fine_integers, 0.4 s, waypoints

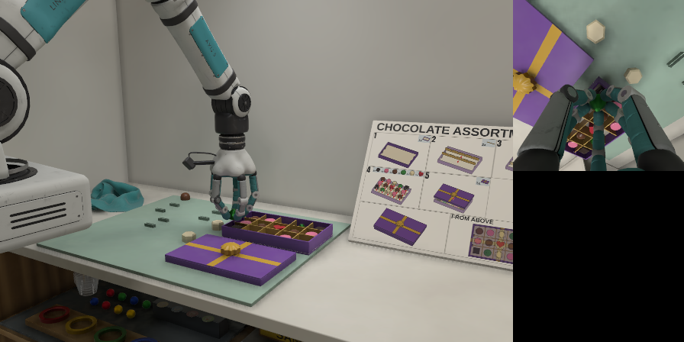R 594 27 71, 0 1 -100, 100 -7 0, 24, tips 0 -20 147, 18 -6 146, 11 15 147, -12 17 147, -20 -7 147. Base. Camera -185 -714 401, 74 64 -21, 65 -76 -1
59388,2718,7134,-22926,-21367,-37,2365,0,-1989,14681,1793,-593,14610,1092,1536,14692,-1194,1696,14677,-2037,-662,14698,0,0,0

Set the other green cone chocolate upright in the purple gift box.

60833,-1584,6506,-22957,-21395,-9,897,0,-1393,14421,1141,-412,14323,558,841,14320,-704,1002,14313,-1150,-399,14313,-11,-20,0
